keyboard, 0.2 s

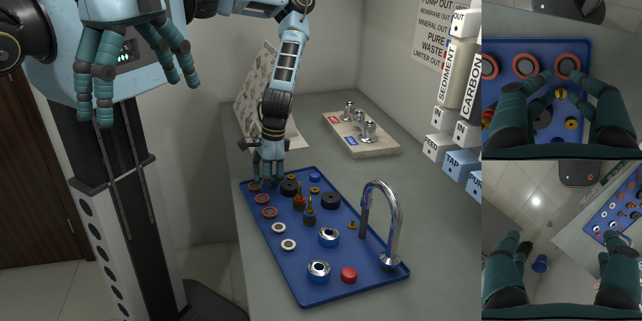R -127 141 410, 0 100 0, 61 0 79, 112, tips 19 -66 131, 19 66 131, -19 66 131, -19 -66 131. L 27 557 822, -17 98 -5, -26 0 96, 19, tips 19 17 131, 19 -18 131, -19 -18 131, -19 18 131. Base. Camera 586, -4 51 86, 100 7 0

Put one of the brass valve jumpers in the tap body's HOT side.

L> x8 thumb 0 -4 0 index 0 4 0 middle 0 4 0 ring 0 -4 0
